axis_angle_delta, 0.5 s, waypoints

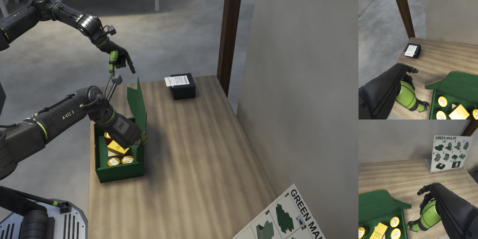R 530 -175 270, 4 44 -90, 77 -59 -26, 47, tips 14 0 124, 21 94 126, 5 31 98, -9 37 59, -21 38 55. L 529 202 271, 4 -45 -89, -76 -59 26, 52, tips 14 0 124, 21 -105 124, 5 -30 77, -9 -38 59, -21 -38 55. Base. Camera 529 -906 989, 16 73 -67, 98 -20 1

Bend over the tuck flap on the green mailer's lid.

right position: 1.2 3.1 4.2; rotation: -0.32 -0.23 0.92 17.7; gripper: 4.5; thumb: 0.0 0.0 0.0; index: 0.0 0.1 0.0; middle: 0.0 -0.5 -1.0; ring: 0.0 0.0 0.0; little: 0.0 0.0 0.1
left position: -1.1 -2.7 -1.5; rotation: 0.34 -0.86 -0.38 17.9; gripper: 5.2; thumb: 0.0 0.0 0.0; index: 0.0 0.0 0.0; middle: 0.0 -0.3 -0.4; ring: 0.0 0.0 0.0; little: 0.0 0.0 0.0
base: 0.0 0.0 0.1
